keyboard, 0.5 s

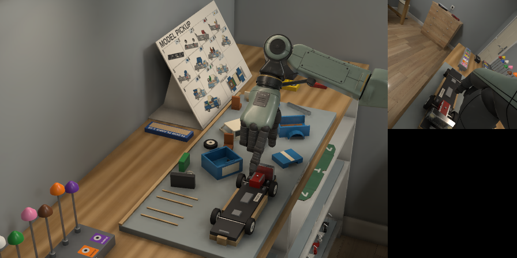R 160 824 1305, -2 100 -3, -44 -4 -90, 81, tips 19 -13 147, 20 124 149, 8 52 92, -13 48 79. Camera 937, -1 50 87, 100 2 0

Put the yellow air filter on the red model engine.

> f1 w9 e13 x21 thumb 0 18 2 index 0 -14 1
